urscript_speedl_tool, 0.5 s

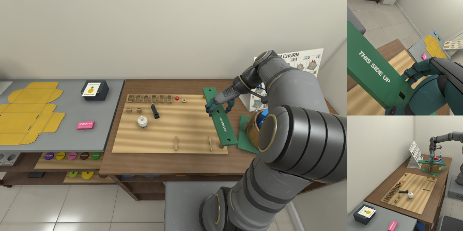R 169 449 365, 0 100 1, -99 0 -11, 48, tips 13 9 105, 20 70 106, 5 70 105. Base. Head 0 52. Camera 1542, 0 79 61, 100 0 0

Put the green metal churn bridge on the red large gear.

speedl(in_tool([-0.010, -0.088, 0.000, 0.01, 0.00, 0.63]), a=5)
rq_move(149)
set_thumb([0.000, 0.000, 0.000])
set_index([0.000, 0.000, 0.000])
set_middle([0.000, 0.000, 0.000])
set_base([0.000, 0.000, 0.000])
set_head([0.00, 0.00])
